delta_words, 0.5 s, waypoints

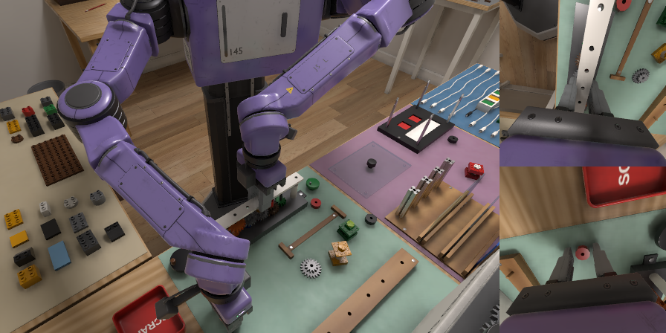R -44 586 206, 0 100 0, -61 0 79, 38. L 20 515 414, 0 100 0, 61 0 -79, 25. Base. Camera 1404, 0 71 71, 100 0 0

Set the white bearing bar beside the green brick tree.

R right 0 L right 81 up 26 near 17 tipaway 0 close 25 B500500500
